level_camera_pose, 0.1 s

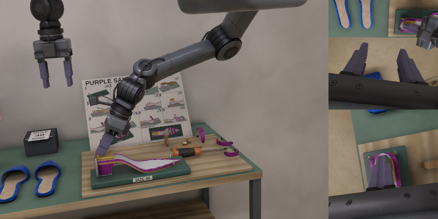R -221 394 1044, -51 85 -11, -21 0 98, 0. L -318 168 1023, 0 100 1, 100 0 4, 56. Base. Camera 504, -2 25 97, 100 7 0
R445598511449585489479500598000 L420542506500600501600500504056 B500500500

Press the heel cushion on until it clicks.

R448603511452587489479500598000 L421542506500600501600500504056
